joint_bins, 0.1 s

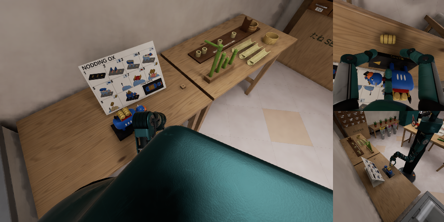R joints 57 4 125 -24 -101 -112, 278 -314 76, 36 -8 -93, 59 79 16, 62, tips 0 -39 153, 34 20 153, -34 20 153. Torso joints 667. Base. Head -64 58. Camera 60 -62 747, 23 -47 -85, -90 -44 0

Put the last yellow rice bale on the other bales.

129 128 126 128 129 129 107 128 128 128 128 128 128 128 128 128 128 128 128 128 128 128
